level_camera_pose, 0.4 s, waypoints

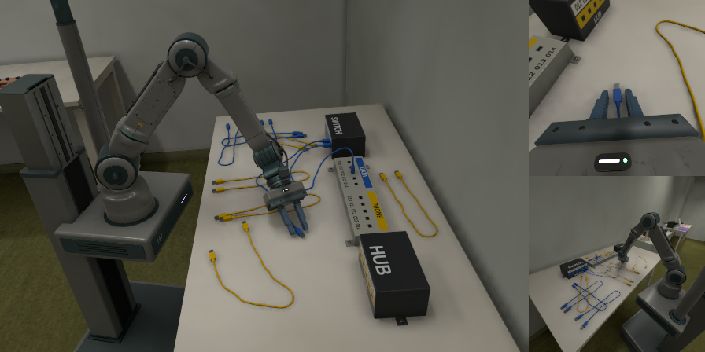R 27 801 976, 31 66 -68, -91 0 -42, 30. Base. Camera 816, -4 54 84, 100 8 0
R507700494531566432409500458030 B500500500

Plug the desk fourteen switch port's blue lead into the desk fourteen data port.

R507700494531566432409501459000
